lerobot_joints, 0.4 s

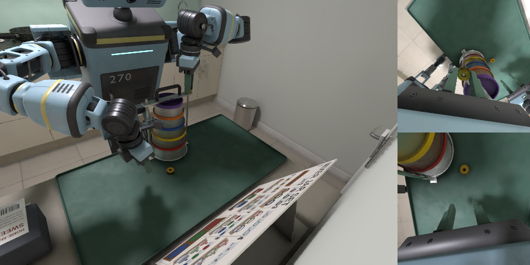R joints 118 37 -105 93 -74 70 -49, 518 -147 97, -5 24 -97, 98 20 0, 40. L joints 131 29 -87 109 110 -96 -58, 411 91 268, 0 0 -100, 65 -76 0, 27. Torso joints 451. Base. Camera 953 -312 572, -60 53 -59, 61 79 9
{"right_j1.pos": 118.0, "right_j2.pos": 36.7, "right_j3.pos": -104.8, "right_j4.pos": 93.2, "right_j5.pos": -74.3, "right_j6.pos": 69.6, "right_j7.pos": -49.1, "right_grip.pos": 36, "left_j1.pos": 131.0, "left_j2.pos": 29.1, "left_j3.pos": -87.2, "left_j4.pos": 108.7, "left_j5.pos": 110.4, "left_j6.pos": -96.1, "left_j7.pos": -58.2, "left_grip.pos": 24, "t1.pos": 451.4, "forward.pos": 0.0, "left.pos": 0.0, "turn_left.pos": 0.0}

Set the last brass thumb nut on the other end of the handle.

{"right_j1.pos": 115.4, "right_j2.pos": 27.1, "right_j3.pos": -105.5, "right_j4.pos": 89.7, "right_j5.pos": -76.3, "right_j6.pos": 65.9, "right_j7.pos": -43.1, "right_grip.pos": 36, "left_j1.pos": 131.1, "left_j2.pos": 29.1, "left_j3.pos": -87.1, "left_j4.pos": 108.7, "left_j5.pos": 110.5, "left_j6.pos": -96.2, "left_j7.pos": -58.2, "left_grip.pos": 0, "t1.pos": 451.4, "forward.pos": -0.1, "left.pos": 0.0, "turn_left.pos": 0.0}
